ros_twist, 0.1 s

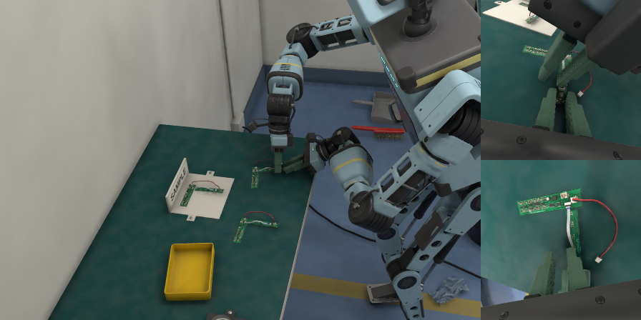R 452 -81 26, 12 33 -94, -8 -94 -34, 18. L 417 -89 15, 85 -16 -50, -19 -98 -1, 15. Base. Camera 605 1305 1289, -2 -75 -66, -99 10 -8

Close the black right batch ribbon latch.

right_twist: {linear: {x: 0.019, y: 0.000, z: 0.038}, angular: {x: 0.00, y: 0.00, z: 0.00}}
right_gripper: {position: 0.018}
left_twist: {linear: {x: 0.000, y: 0.000, z: 0.000}, angular: {x: 0.00, y: 0.00, z: 0.00}}
left_gripper: {position: 0.000}
cmd_vel: {linear: {x: 0.000, y: 0.000}, angular: {z: 0.00}}
